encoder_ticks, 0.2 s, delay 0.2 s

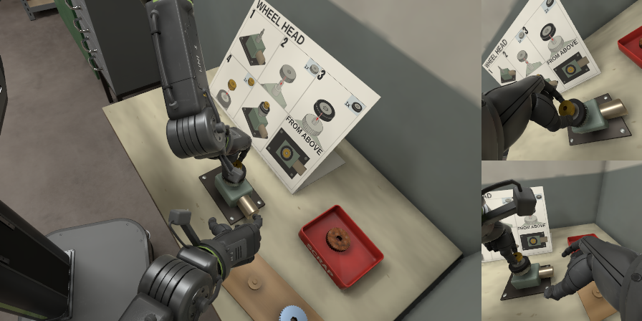R joints 18 67 -37 126 45 -35 79, 465 -170 943, 9 70 -71, 99 -13 0, 45, tips 12 -1 105, 13 79 105, 5 36 62, -9 34 55, -18 33 50. L joints 103 -5 -123 91 75 -81 135, 498 -40 925, 0 0 -100, -81 -59 0, 15, tips 12 -20 104, 13 -57 105, 6 -37 53, -8 -36 47, -18 -35 43. Torso joints 740. Base. Camera 374 -377 1458, 21 53 -82, 96 -25 9
2250,2811,1623,3487,2560,1648,2951,45,12,-1,105,13,79,105,5,36,62,-9,34,55,-18,33,50,3225,1996,652,3083,2899,1130,3582,15,12,-20,104,13,-57,105,6,-37,53,-8,-36,47,-18,-35,43,740,0,0,2048

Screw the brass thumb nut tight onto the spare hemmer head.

2249,2812,1623,3487,2561,1649,2950,45,12,-1,105,12,79,105,5,36,62,-9,34,55,-18,33,50,3218,2003,645,3095,2873,1146,3569,0,13,-35,100,15,-41,100,6,-38,53,-8,-35,47,-18,-35,43,740,0,0,2048
